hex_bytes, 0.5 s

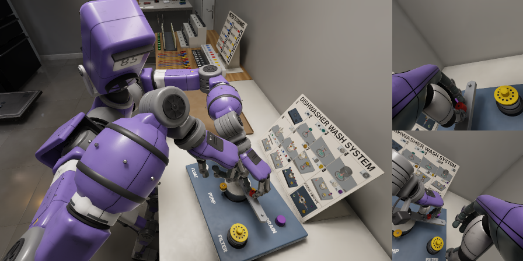R 48 398 292, 0 100 0, 100 0 -10, 39, tips 15 20 125, 24 74 126, 6 74 126, -10 40 66. L 172 565 350, 5 99 -16, -74 15 66, 10, tips 14 -34 124, 23 -60 126, 6 -59 125, -10 -43 56. Base. Camera 730, 0 66 75, 100 1 0

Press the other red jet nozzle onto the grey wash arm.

80080080080080080095B8008008008008008008008008008008008008107F382F6276E7803FFF7FF80E7FF800800800800800800800800800800800800
